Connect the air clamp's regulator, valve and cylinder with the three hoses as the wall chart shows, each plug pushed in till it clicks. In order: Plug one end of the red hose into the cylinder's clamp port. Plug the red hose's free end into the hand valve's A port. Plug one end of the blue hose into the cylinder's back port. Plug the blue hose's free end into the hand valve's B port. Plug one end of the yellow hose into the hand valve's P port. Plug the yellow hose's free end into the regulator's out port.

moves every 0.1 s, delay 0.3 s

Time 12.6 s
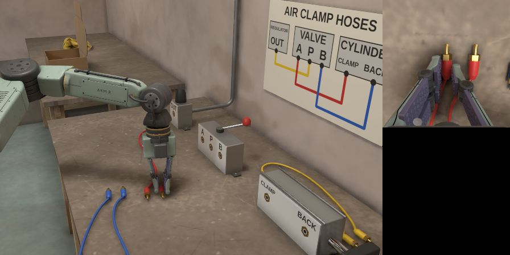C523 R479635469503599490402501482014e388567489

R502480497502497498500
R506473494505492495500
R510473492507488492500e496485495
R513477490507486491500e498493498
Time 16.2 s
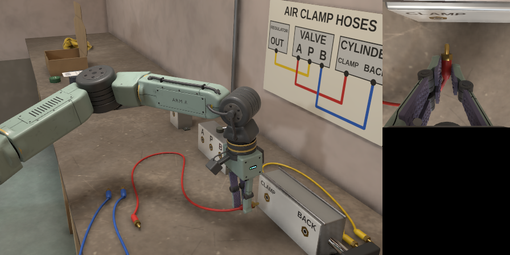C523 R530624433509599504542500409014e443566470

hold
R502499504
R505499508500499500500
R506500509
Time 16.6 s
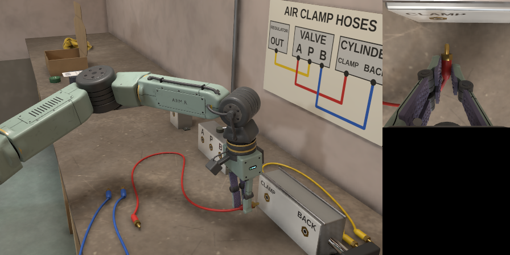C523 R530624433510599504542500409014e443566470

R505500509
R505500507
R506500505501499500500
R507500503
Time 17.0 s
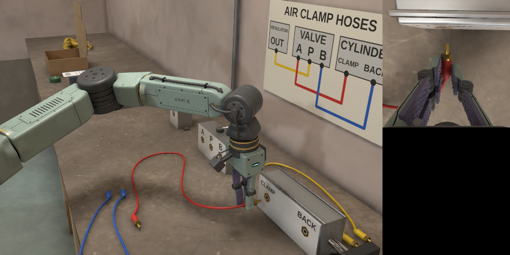C523 R532624436510599504543500410014e444567470

R508500503
R507500503e505498496
R507500503e503499497
R507500503e503500497
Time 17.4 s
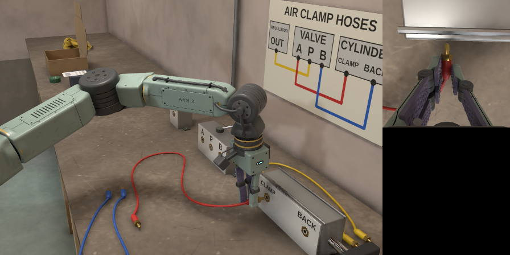C523 R535624438510599505543500410014e445568469

R507501503500500499500
R505500503
hold
hold
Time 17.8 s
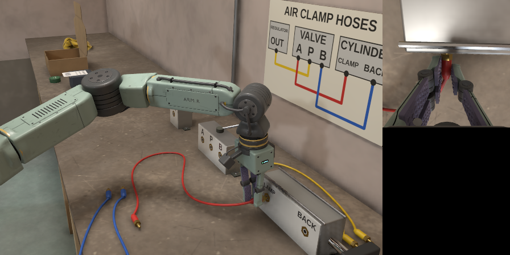C523 R538624439509599505543500410014e447568467

R506500503
R510501505501500498500
R513501506
R514501507501500496500
R512501506
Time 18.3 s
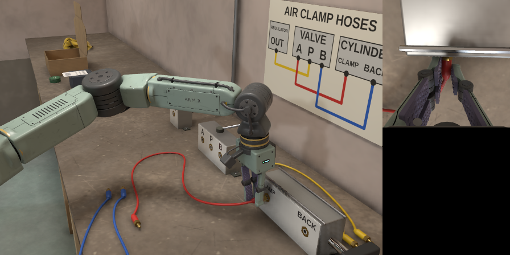C523 R538624440509599505543500410014e448568467

R511501505
R506500503501500498500
R500500500500500499500
R499500500
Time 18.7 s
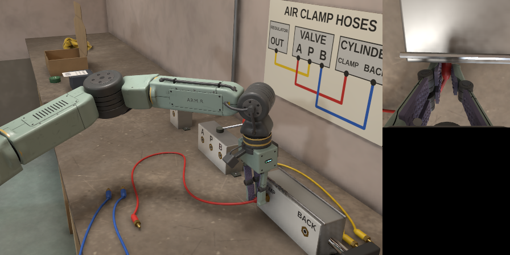C523 R539624440509599505543500410014e449569466

hold
hold
hold
hold
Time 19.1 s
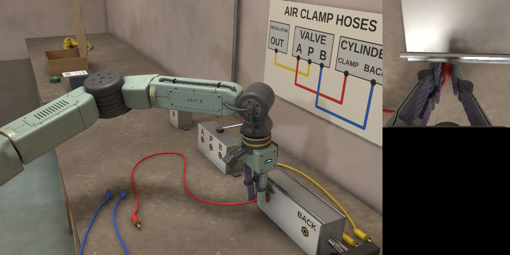C523 R539624440510599505543500410014e448568467

R499499500
hold
hold
R498499500500500501515
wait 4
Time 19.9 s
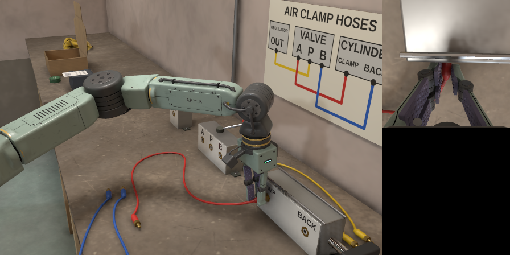C523 R539624440510599505543500410016e448568467

hold
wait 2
R499490499e497492499
R495480499500502499500
R485476497502507496500
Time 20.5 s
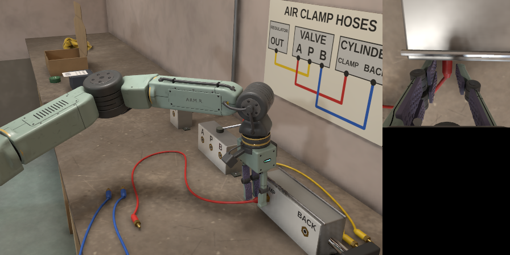C523 R539624440509599505543500410029e448568467

R476479496503513494500
R473485496504517493500
R474491496505517493500e469491517
R475495497506517494500e470492515
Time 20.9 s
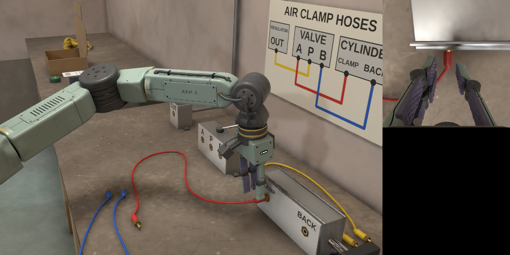C523 R536617440512599506539500408029e445564468

R474497497506517495500e471495514
R474498497506517497500
R473498497506518498500
R474498498506518499500
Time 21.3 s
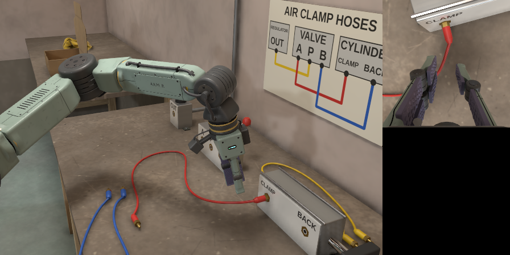C523 R524612438525597509514505401029e431560477

R473499498506518499500
R473500497506518500500e476498507
R472499497507518501500
R473499497506517503500
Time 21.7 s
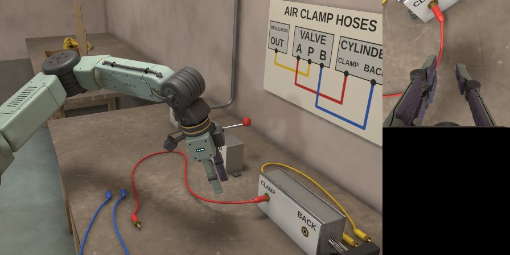C523 R513611437532594510488515402029e419560482

R473500497506517503500
R473501497506518504500
R473501497505518505500e481501504
R473502497504518505500e482502503
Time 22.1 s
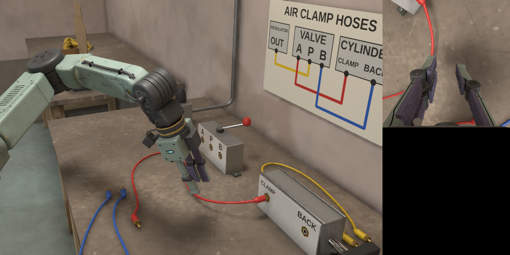C523 R501611436534593511463524410029e409559485

R472503497504518506500e483505504
R472504497503518506500e484507504
R474504497502517507500e485508505
R474505497501518508500e487509504
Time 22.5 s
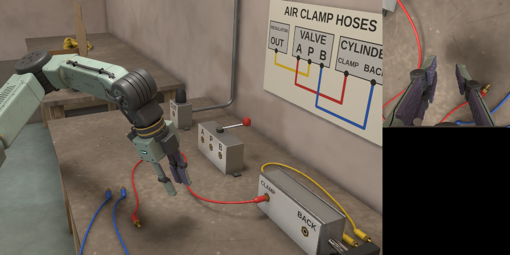C523 R489611435531594509439528426029e401561487

R474506497500518508500e488511504
R474507497499517508500e488512504
R475507497498516508500e489513504
R480507497497513507500e492512503
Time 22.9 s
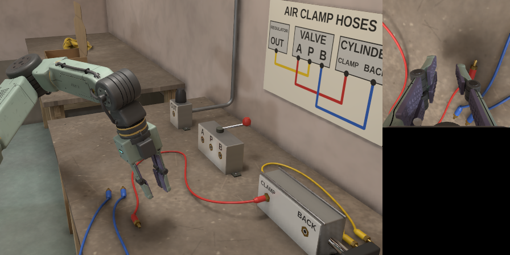C523 R477613433524597505419523447029e394564489

R486505499498510506500
R493503499499505503500
hold
R500500500500500501500
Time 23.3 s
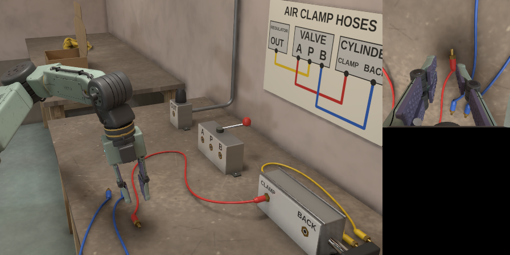C523 R466616432514599498406513467029e389570490

hold
R500501501
R500507504498497501500
R501515508496495503500
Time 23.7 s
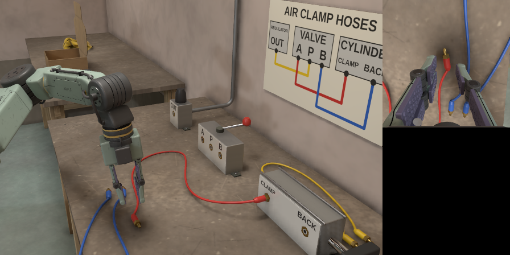C523 R464617432511599497405510472029e389571490

R501526512496493505500
R501534512496492505500e495517503
R501531508497494503500e496514502
R500523504e497510501
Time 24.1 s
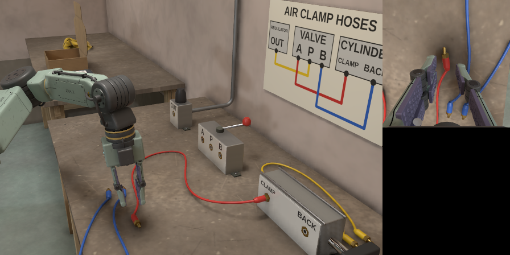C523 R465620434509599494405507468029e388573491

R500513501
R500507500500500500500
R500503500
hold
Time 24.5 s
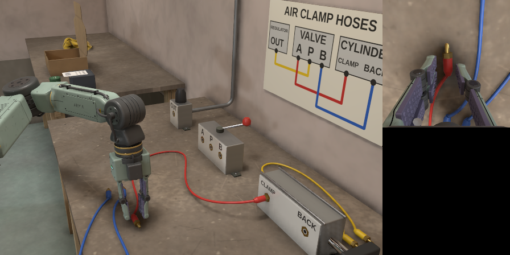C523 R465633437504599490408500460029e387579492

R500501500500500500471
hold
hold
hold
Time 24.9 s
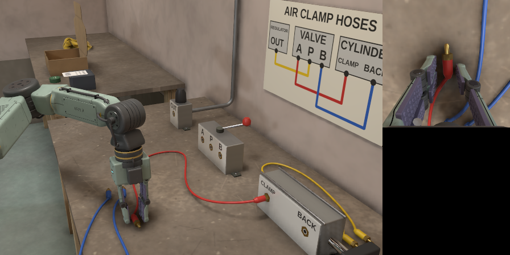C523 R465634437504599490408500460029e387580492

hold
hold
hold
hold
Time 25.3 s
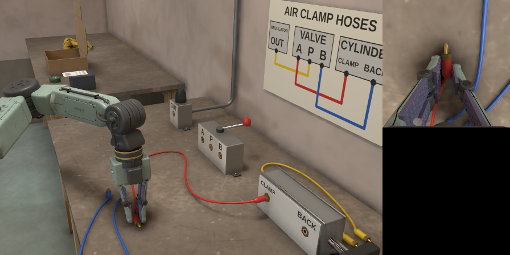C523 R465634437504599490408500460016e387580492

hold
hold
R501490501501499500500
R502480505502497499500
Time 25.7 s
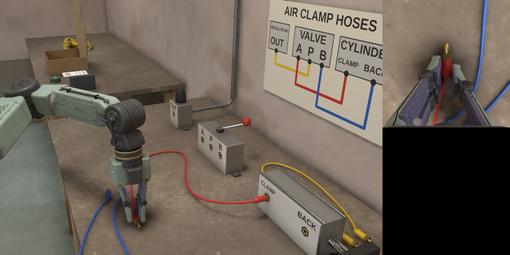C523 R465634437504599490408500460014e387580492

R503472513504492497500
R505470521507488495500
R507475524507485494500e488478495
R507481526507484493500
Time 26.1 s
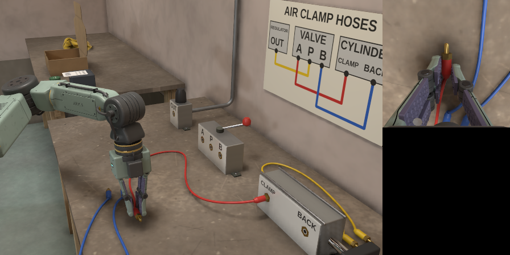C523 R466629439506600493410502457014e387578492

R507485527506484492500
R507488527506484492500
R508491527505484493500
R508492528504484493500
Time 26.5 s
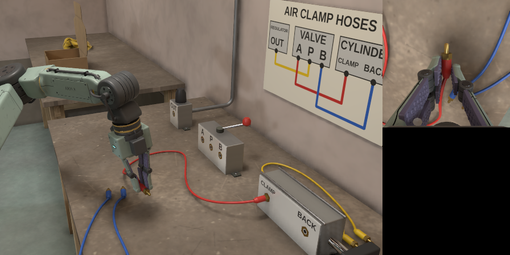C523 R468619450516599505422515439014e381570490

R508494528503484492500e489496497
R507495528503483492500e490495497
R507496528502483493500e492499499
R508496529500483493500e495500499
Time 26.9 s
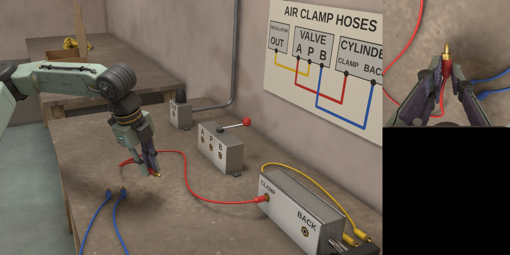C523 R472615462524596516441527424014e376568489

R508498530499483493500
R507498531498483494500
R508499530497483495500
R508501530496483496500
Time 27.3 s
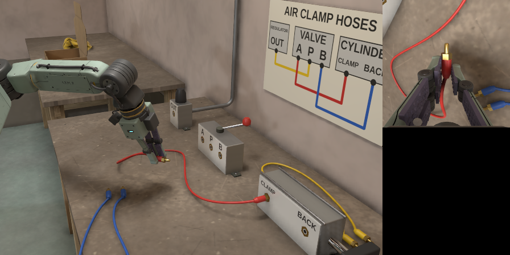C523 R475613474529593524466533412014e373567488

R508502530495483497500
R507502530494483498500e508502502
R507503530493483499500e510501502
R508505528493484500500e513501502
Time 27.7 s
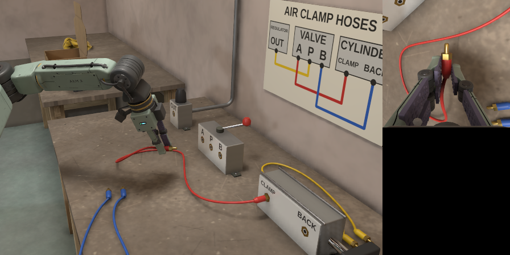C523 R479613487528592526492529405014e373569489

R508506527492484501500
R509507528491484502500
R513509528490485503500
R517512527490487505500
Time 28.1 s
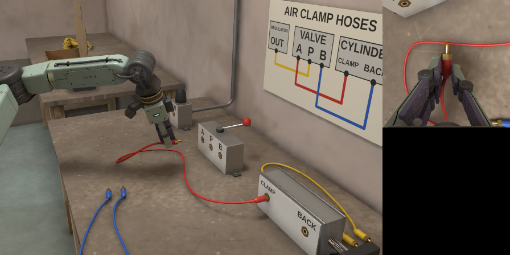C523 R482615500523595522517518403014e378570490

R520515524491490506500
R522515520493493505500e539504498
R518512513495496504500
R511507507497499502500
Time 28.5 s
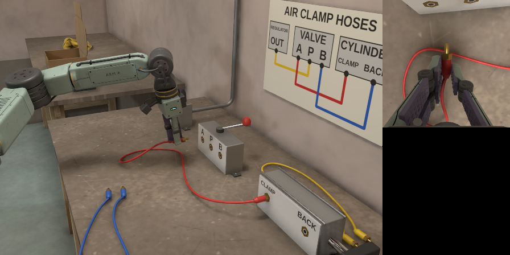C523 R488619512513599510536505407014e390573491

R505503502499500501500
hold
hold
R500499500
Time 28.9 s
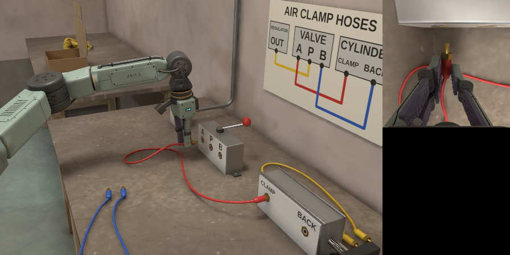C523 R495624517508600503541500409014e404575490

R500499501
R500500505500499500500
R500500508
R502500507500499500500
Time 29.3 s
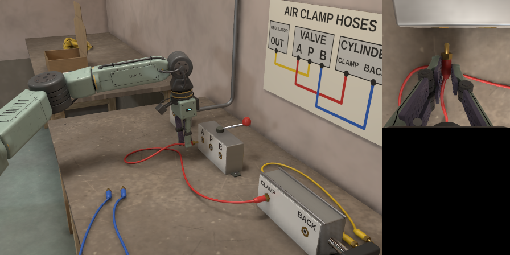C523 R495624517507600503541500409014e405575490

R505500504
R507500503
R508500503
R508500504
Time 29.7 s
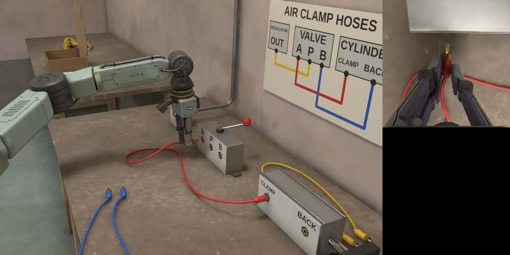C523 R496624519507600503542500409014e406575489

R507500503
R506500503501500499500
R507500503
R509500504501500498500
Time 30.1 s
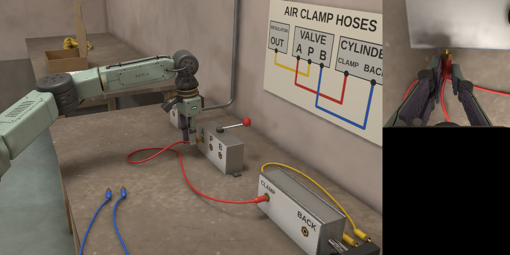C523 R499624521507600503542500409014e411576489

R510501505
R512501506
R513501506502500497500
R512501505
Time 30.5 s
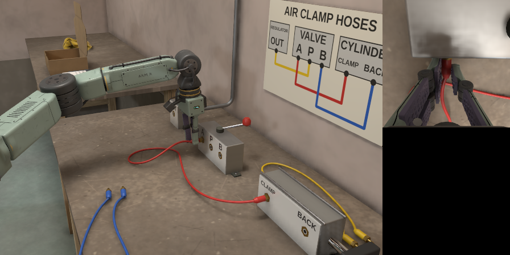C523 R501624522507600504542500409014e413576488

R511501505
R505500503501500498500
R500500500500500499500e496496501
R499500500
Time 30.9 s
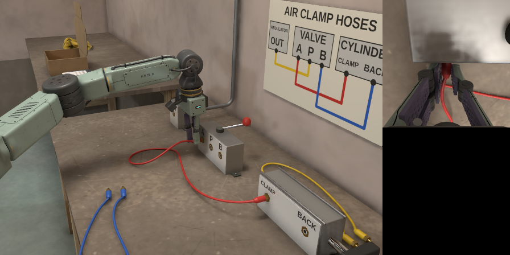C523 R502624522507600503542500409014e415576487

hold
R500499500500500500500
hold
R500500500500500500515
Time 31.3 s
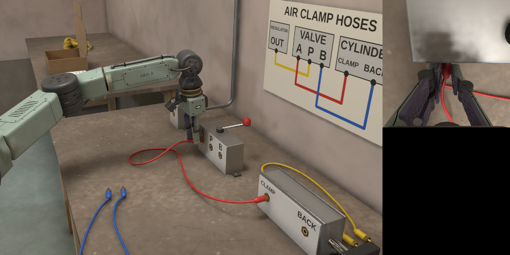C523 R502624522508600503542500409014e414575488

hold
hold
hold
hold
hold
